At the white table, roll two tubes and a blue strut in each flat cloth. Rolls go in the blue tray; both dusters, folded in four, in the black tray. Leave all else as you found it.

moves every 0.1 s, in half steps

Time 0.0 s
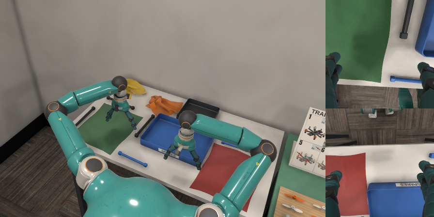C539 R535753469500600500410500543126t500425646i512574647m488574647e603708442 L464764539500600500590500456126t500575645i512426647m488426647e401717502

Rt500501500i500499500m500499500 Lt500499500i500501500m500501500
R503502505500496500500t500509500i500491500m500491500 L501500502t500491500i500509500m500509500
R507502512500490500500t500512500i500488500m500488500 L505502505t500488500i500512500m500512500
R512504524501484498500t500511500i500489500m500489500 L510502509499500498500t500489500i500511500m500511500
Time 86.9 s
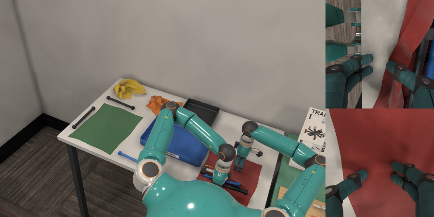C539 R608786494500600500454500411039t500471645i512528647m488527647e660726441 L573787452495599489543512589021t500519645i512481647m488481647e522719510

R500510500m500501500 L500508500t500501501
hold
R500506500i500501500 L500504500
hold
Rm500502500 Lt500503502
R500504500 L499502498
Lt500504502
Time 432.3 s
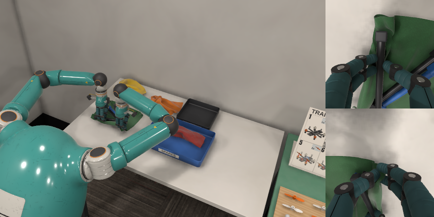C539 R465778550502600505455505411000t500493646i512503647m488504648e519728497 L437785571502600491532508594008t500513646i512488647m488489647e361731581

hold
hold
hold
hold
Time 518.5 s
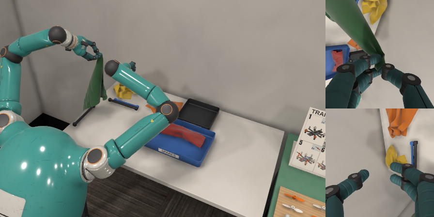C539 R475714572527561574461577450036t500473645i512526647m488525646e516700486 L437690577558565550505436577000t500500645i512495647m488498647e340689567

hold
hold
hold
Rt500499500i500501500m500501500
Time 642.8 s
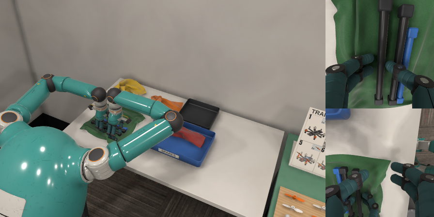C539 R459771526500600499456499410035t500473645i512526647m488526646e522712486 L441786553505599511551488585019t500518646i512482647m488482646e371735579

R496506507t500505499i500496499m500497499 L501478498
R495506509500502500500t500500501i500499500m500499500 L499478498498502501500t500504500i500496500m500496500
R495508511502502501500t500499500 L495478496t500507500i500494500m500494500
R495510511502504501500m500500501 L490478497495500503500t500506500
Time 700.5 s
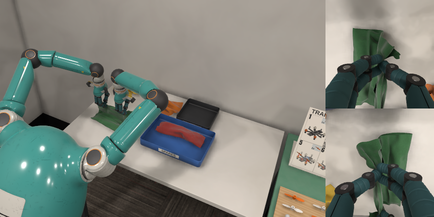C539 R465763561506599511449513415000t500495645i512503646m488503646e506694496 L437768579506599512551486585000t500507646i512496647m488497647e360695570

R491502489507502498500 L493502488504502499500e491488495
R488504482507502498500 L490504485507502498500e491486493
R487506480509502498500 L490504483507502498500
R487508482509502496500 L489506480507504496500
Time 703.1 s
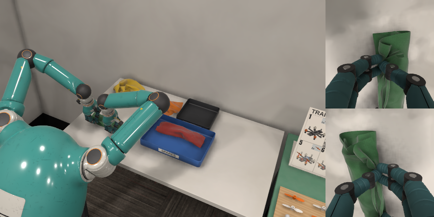C539 R454781545511596524445526421000t500495645i512503646m488503646e508697497 L427782563511597523556474579000t500507646i512496647m488497647e355696572

hold
hold
hold
hold
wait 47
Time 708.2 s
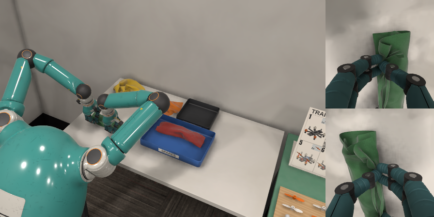C539 R454781545511596524445526421000t500495645i512503646m488503646e508697497 L427782563511597523556474579000t500507646i512496647m488497647e355696572

R499500498t500524485i500482490m500481489 L499500498t500474484i500519489m500520488
R497500495t500515491i500490494m500490494 L497500495t500483490i500511493m500511493
R497500495t500499498i500504499m500504499 L495500495t500500497i500497498m500496498
R497500495t500488500i500513500m500513500 L495500495t500510500i500488500m500487500
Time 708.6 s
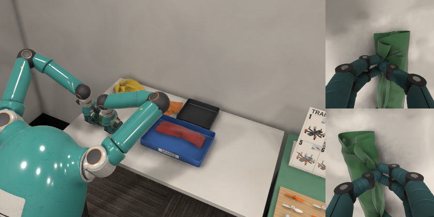C539 R453781544511596524444526421000t500495645i512504646m488504646e507697497 L426782562511597523556474579000t500507645i512495646m488496646e354696572

R495500495t500486501i500514501m500514501 L497500495t500513501i500487501m500486501
R495500495t500487501i500512501m500512501 L497500495m500488501
R497500495t500495501i500505501m500505501 L497500495t500505500i500495500m500495500
R497500497m500501500 L497500497t500501500i500499500m500499500
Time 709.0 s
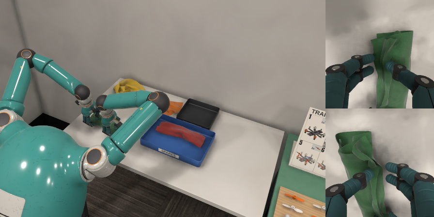C539 R453781543511596524445526421020t500481645i512518647m488518647e507697497 L425782561511597523556474579019t500519645i512483646m488483646e354695571

Rt500501500 L499500498
Ri500499500
hold
hold
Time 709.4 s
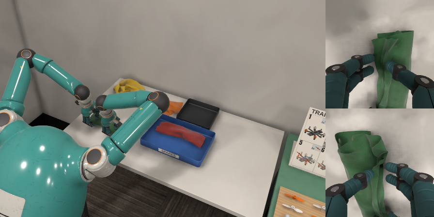C539 R452781543511596524445526421019t500482645i512517647m488517647e507697497 L425782561511597523556474579019t500519645i512483647m488483647e354695571

hold
hold
hold
hold
R498492501502500501500t500502500i500498500m500498500 L499492502503500497500t500498500i500502500m500502500
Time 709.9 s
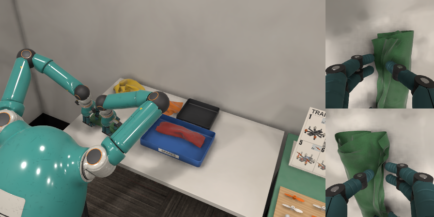C539 R452781543511596524445526421018t500482645i512517647m488517647e507697497 L425782561511597524556474579019t500519645i512483647m488483647e354695571

R496484505506500502500t500503499i500497499m500497499 L499482504504498493500t500497499i500503499m500503499
R495478509508500500500t500502500i500498500m500498500 L501476504503498490500t500498500i500502500m500502500
R497478512510500501500t500504499i500497499m500497499e499484489 L502476507503498488500t500496499i500503499m500504499
R496482515512500503500t500499500i500501500m500501500 L503482511505498489500t500501500i500499500m500499500
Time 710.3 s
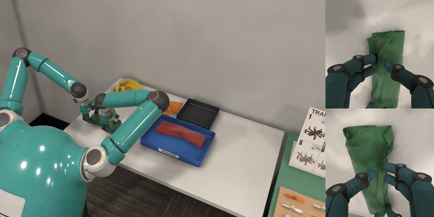C539 R451776546510595530444531423012t500485645i512514646m488515646e507695496 L426778562518595527553468579012t500515645i512486646m488486646e350694571

R495488519512500501500t500499500i500501500m500500501 L502488515507498490500t500500501i500500501m500499500
R493494523512500501500t500499501m500500501 L507492521508496488500t500501501i500499501e484494498
R492498529515500500500 L509496527508496488500
R493500531515500500500 L510498530508498488500
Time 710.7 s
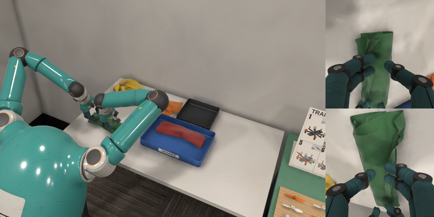C539 R450775551510591540444538426014t500484646i512515646m488515647e506695496 L427776567526591532548459578014t500516646i512485647m488485646e347693571

R495500534515500500500 L510500532508498488500
R495500532513500499500 L510502530507498490500
R498502529511500499500 L511504526507498491500
R501508525 L510506522
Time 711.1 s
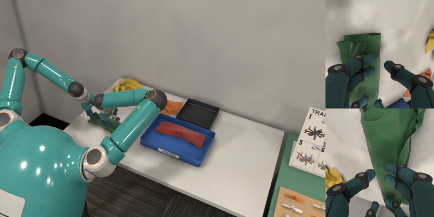C539 R449775558510588547444544430014t500484646i512515646m488515647e505696499 L430777573532588537544452576014t500516646i512485647m488485646e345696572

R502512521 L509510519
R503512520 L508514517
R502512515 L507512512
R502508509 L504506507
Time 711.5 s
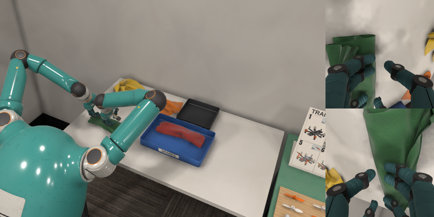C539 R450778562510588547444544430014t500484646i512515646m488515647e504698501 L431779576532588537544452576014t500516646i512485647m488485646e346698573

hold
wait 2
R499500498 L499502498
R497502495502498501500 L495504495
R496504493 L494506492500498500500
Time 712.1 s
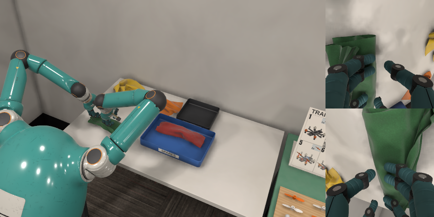C539 R449778561510587548445545430014t500484646i512515646m488515647e504699501 L431779576532587537544452576014t500516646i512485647m488485646e346698573

R496504493 L494506492
R494502492 L494504492
R492502491500498500500 L494502492e499492496
R494500490 L493500490
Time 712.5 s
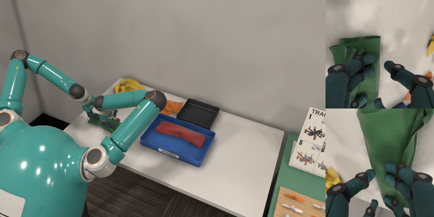C539 R448779560509587548445545429014t500484646i512515646m488515647e504699501 L430780575531587537543452577014t500516646i512485647m488485646e346698573

R494500490 L493500488
R494500492 L494498490
R494500492e494490500 L494500490
R496500493 L494500490
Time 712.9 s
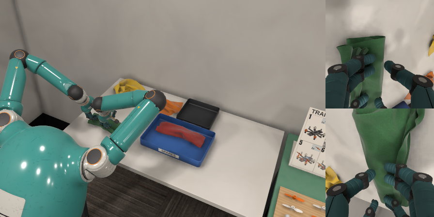C539 R447779558509587548445545429014t500484646i512515646m488515647e504698501 L428780572531587537543452576014t500516646i512485647m488485646e345697573

R494500490 L494500490
R494502490 L494502490
R494500492 L494500490
R494500492 L494500490
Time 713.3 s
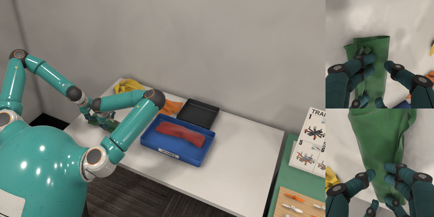C539 R446779556509587548445545429014t500484646i512515646m488515647e503697502 L427780570531587537543452576014t500516646i512485647m488485646e345697573

R494500492 L494500490
R494500492 L494502490
R494500492 L494500490
R496500493 L494500490
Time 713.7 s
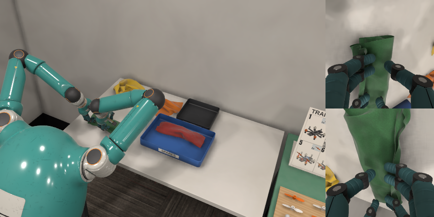C539 R445779554509587548445545429014t500484646i512515646m488515647e503697502 L426780568531587537543452576014t500516646i512485647m488485646e345697572

R496502493 L494500490
R496502493 L494502490
R494504492 L494502490
R496506493 L494502492
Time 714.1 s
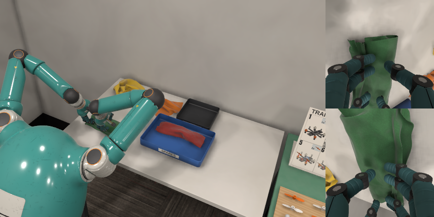C539 R444779553509587548445545429014t500484646i512515646m488515647e502697502 L425780566531587537543452576014t500516646i512485647m488485646e345697572

R496506491 L494502492
R496508493 L494504490
R495508495 L494506490
R497508495 L494506492
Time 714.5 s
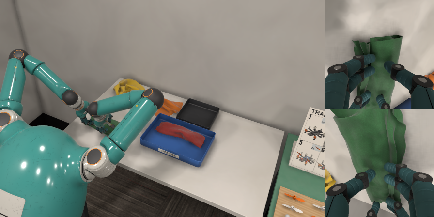C539 R443781551509587548445545429014t500484646i512515646m488515647e502698503 L423781564531587537543452577014t500516646i512485647m488485646e344697573

R497510495498500501500 L496508493
R497510497 L496508493
R497510497 L497510495
R497508497498500501500 L497510497e504502501
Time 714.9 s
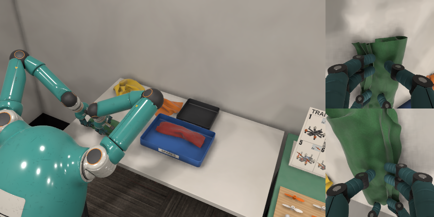C539 R442783550509588547445544429014t500484646i512515646m488515647e501699504 L422783562531587537543452577014t500516646i512485647m488485646e345698573

R497506495 L497510497498500501500e504498499
R497504495498500501500 L497510495
R496502493495500503500 L497508495498502501500
R494502492495498503500 L496506493495502503500i500499500
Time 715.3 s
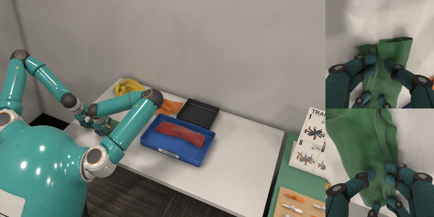C539 R441784549507589545444541428014t500484646i512515646m488515647e501699505 L422785561531588536544454577013t500516646i512487646m488485646e346698573

R494500492495498503500 L494506492495500503500i500497501
R494502492493500502500 L494504492495500503500
R496500493493500502500 L494502492493500502500
R496500493493498502500 L494500492493502502500
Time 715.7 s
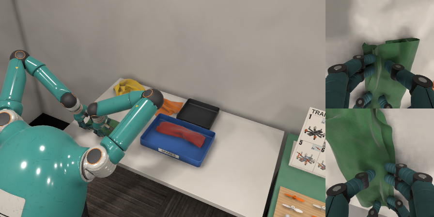C539 R440784547506591541444537426014t500484646i512515646m488515647e501699504 L421786560529590532545457578014t500516646i512485647m488485646e345698573

R496500493495498505500 L494500490493502504500
R494502492493500504500 L494500490493502504500
R494502492493500502500 L494502490493500504500
R494502492493498502500 L494502492491500504500
